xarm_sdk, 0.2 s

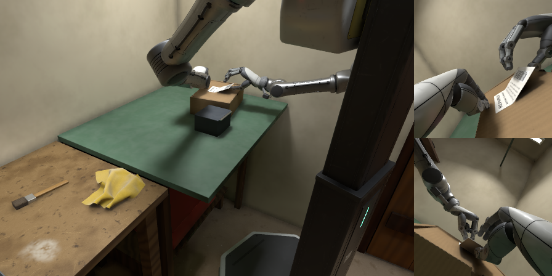R 569 -179 926, 76 41 -50, 44 24 87, 24, tips 15 28 134, 25 68 135, 7 68 135, -11 69 131. L 668 -124 903, 30 -54 -79, -38 69 -62, 0, tips 18 -47 134, 19 -56 136, 7 -48 70, -11 -45 63. Base. Camera -305 725 1350, 65 -58 -50, -65 -76 3
right.set_servo_cartesian([569.3, -178.8, 926.3, 120.0, 0.1, 118.3])
right.set_gripper_position(198)
right.move_thumb(14.9, 28.0, 133.9)
right.move_index(25.2, 68.2, 135.0)
right.move_middle(6.9, 68.3, 135.0)
right.move_ring(-11.1, 68.9, 131.4)
left.set_servo_cartesian([667.6, -124.0, 902.5, -141.9, -0.1, -151.0])
left.set_gripper_position(0)
left.move_thumb(17.9, -46.8, 134.0)
left.move_index(18.5, -56.5, 136.0)
left.move_middle(6.8, -47.6, 70.1)
left.move_ring(-11.2, -45.1, 62.9)
base.move(0.0, 0.0, 0.0)

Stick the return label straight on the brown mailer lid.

right.set_servo_cartesian([562.0, -183.1, 930.4, 120.0, 0.1, 118.3])
right.set_gripper_position(176)
right.move_thumb(15.6, 30.3, 133.7)
right.move_index(25.2, 68.3, 135.0)
right.move_ring(-11.1, 68.9, 131.0)
left.set_servo_cartesian([667.7, -124.0, 902.0, -141.9, 0.0, -151.0])
left.move_thumb(21.9, -79.3, 117.5)
left.move_index(24.9, -21.4, 116.9)
left.move_middle(6.8, -47.5, 70.8)
left.move_ring(-11.3, -46.1, 61.9)
